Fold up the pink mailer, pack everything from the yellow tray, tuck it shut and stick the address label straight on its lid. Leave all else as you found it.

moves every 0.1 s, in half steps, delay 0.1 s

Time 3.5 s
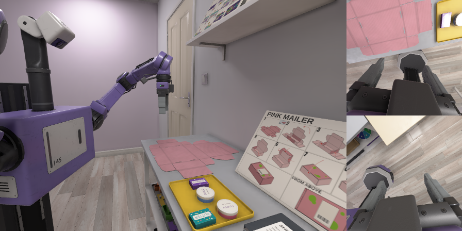C510 R472527249500600500492500400094e421478315 L489529437500600500492500400094e432492495

hold
R500494500 L500496500
R500482500e500482500 L500482500e500482500
R500464500e500464500 L500464500e500464500
R500448500e500450500 L500446500e500448500
R498434501e499446498 L498434501e498442497
R500438500e499446498 L498438501e498442497
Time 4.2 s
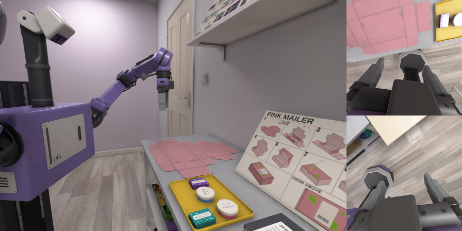C510 R472522249500600500492500400094e421473314 L490524437500600500492500400094e432487495

R500442500e499446498 L500442500e499444498
R500448500e500446500 L500448500e500446500
R500446500e500446500 L500446500e500446500
R500448500e500446500 L500448500e500448500
R500456500e501448502 L500456500e502452503
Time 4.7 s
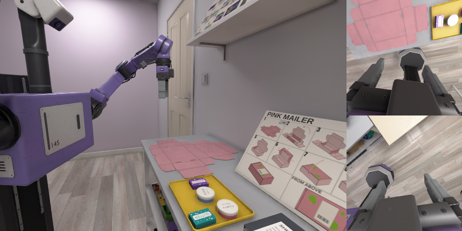C510 R472510249500600500492500400094e420462314 L489512437500600500492500400094e431475494

R500474500e502460503 L500474500e503466505
hold
hold
R500498500 L500498500
hold
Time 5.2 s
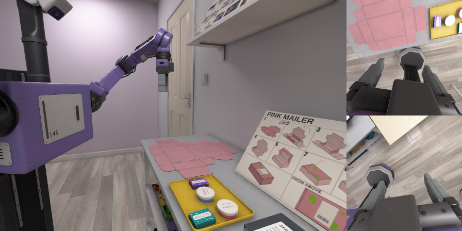C510 R472504249500600500492500400094e421454315 L489506437500600500492500400094e432469495

hold
hold
B500500501
B500500506
B500500513
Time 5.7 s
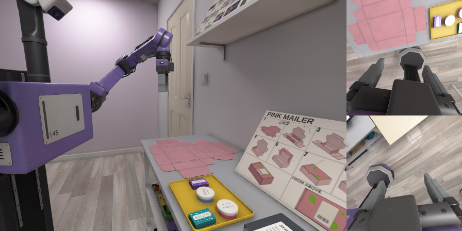C510 R472504249500600500492500400094e421454315 L489506437500600500492500400094e432469495

B500500522
R502498503 L499500503 B500500530
B500500538
L499500503 B500500545
L499500503 B500500551
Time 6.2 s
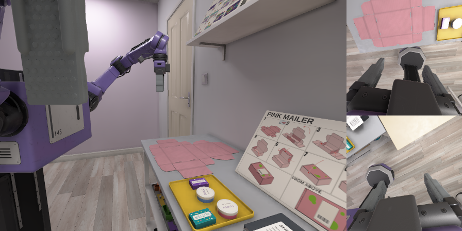C510 R487504260500600500502500400094e427454319 L484506449500600500503500400094e422469500

B500500557
R501500502 B500500563
B500500569
B500500574
R499498503 L498500501 B500500578
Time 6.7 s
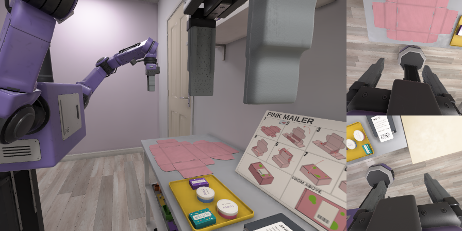C510 R514504289500600500525500403094e442455332 L469506472500600500525500403094e398469508

B500500580
B500500583
L498498501 B500500585
B500500586
B500500586
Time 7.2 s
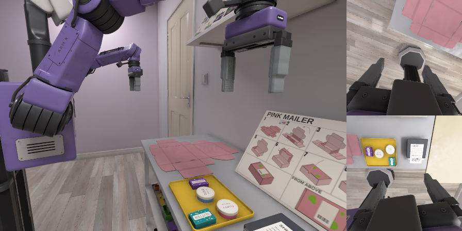C510 R539504335500600500553500415094e457454355 L441506497500600500553500415094e363469510

R500500500 B500500585
B500500584
B500500582
B500500579
B500500575
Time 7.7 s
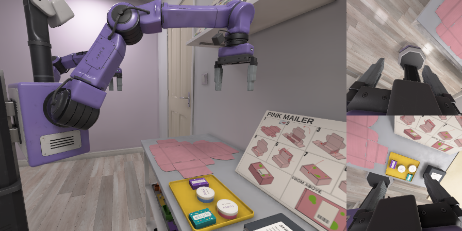C510 R549504383500600500574500433094e465455382 L409506511500600500574500433094e328469501

B500500571
B500500566
B500500561
R501500497 L502500499 B500500555
B500500548
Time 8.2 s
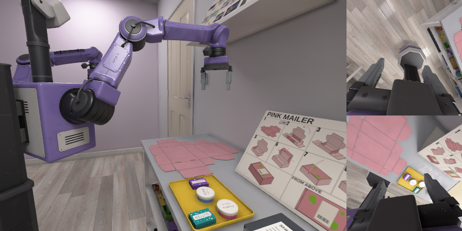C510 R545504431500600500590500456094e465455405 L376506516500600500590500456094e302469486

B500500540
R501500497 B500500533
B500500525
R501500497 L502500499 B500500517
R502500496 L504500500 B500500509
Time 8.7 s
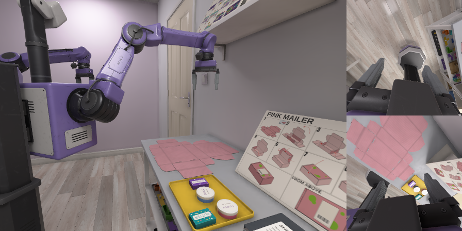C510 R538504452500600500595500467094e462454418 L360506516500600500595500468094e290469475

B504500503
B516500500
B531500499
L502504511 B545500500
B553500500
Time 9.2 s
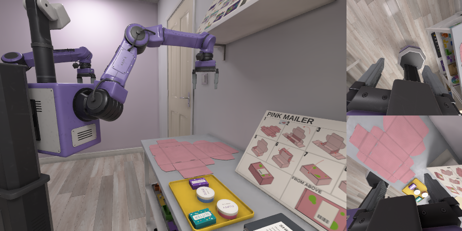C510 R541503460500600501595500468094e464454425 L362505522500600501595500468094e291469479

B554500500
B547500500
B535500500
B519500500
B506500497
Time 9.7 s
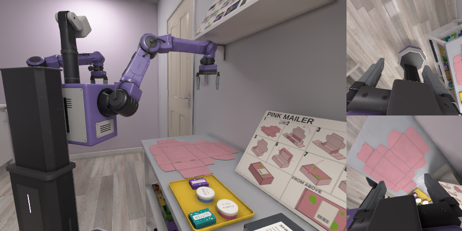C510 R548504484500600499595500468094e472454449 L370506546500600500595500469094e299469503

B500500490
B499500480
R502500499 B500500469
B500500459
B500500451
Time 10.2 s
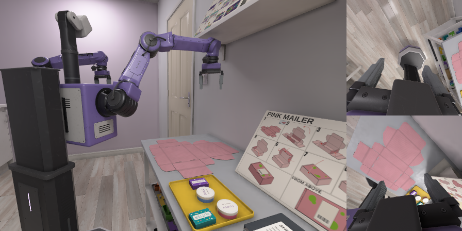C510 R552504473500600500593500462094e473454446 L378506547500600500593500462094e304469509

R501500494 L503500498 B500500443
B500500436
B500500430
R502500499 B500500425
B500500421
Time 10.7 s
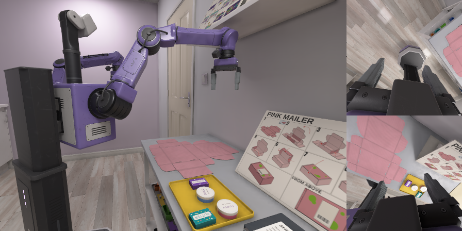C510 R559504434500600500582500442094e476454426 L406506546500600500582500442094e324469524

B500500418
R498500497 B500500417
L499498498 B500500417
B500500418
B500500421
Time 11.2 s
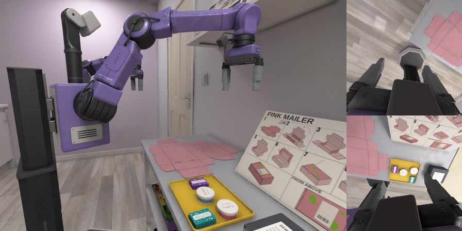C510 R555504386500600500563500422094e472454399 L438506535500600500563500422094e356469537

B500500425
B500500430
B500500436
R501498502 B500500443
B500500452
